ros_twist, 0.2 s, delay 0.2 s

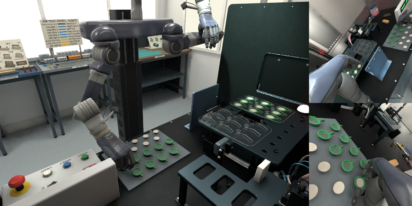R 457 -355 817, 0 0 -100, 92 39 0, 22, tips 17 21 106, 17 73 107, 6 44 74, -10 40 63, -22 40 58. L 310 211 1175, 0 0 -100, -89 47 0, 96, tips 15 12 123, 21 -106 124, 4 -106 125, -13 -107 122, -28 -104 102. Base. Camera 937 -563 1323, -72 54 -44, 60 80 0

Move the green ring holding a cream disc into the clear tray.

right_twist: {linear: {x: 0.002, y: 0.002, z: 0.001}, angular: {x: 0.00, y: 0.00, z: 0.02}}
right_gripper: {position: 0.021}
right_thumb: {thumb_x: 0.000, thumb_y: 0.013, thumb_z: 0.000}
right_index: {index_x: 0.000, index_y: -0.013, index_z: 0.001}
right_middle: {middle_x: 0.000, middle_y: 0.000, middle_z: 0.000}
right_ring: {ring_x: 0.000, ring_y: 0.000, ring_z: 0.005}
right_little: {little_x: 0.003, little_y: -0.005, little_z: 0.007}
left_twist: {linear: {x: 0.000, y: 0.000, z: 0.000}, angular: {x: 0.00, y: 0.00, z: 0.00}}
left_gripper: {position: 0.096}
left_thumb: {thumb_x: 0.000, thumb_y: 0.000, thumb_z: 0.000}
left_index: {index_x: 0.000, index_y: 0.000, index_z: 0.000}
left_middle: {middle_x: 0.000, middle_y: 0.000, middle_z: 0.000}
left_ring: {ring_x: 0.000, ring_y: 0.000, ring_z: 0.000}
left_little: {little_x: 0.000, little_y: 0.000, little_z: 0.000}
cmd_vel: {linear: {x: 0.000, y: 0.000}, angular: {z: 0.00}}
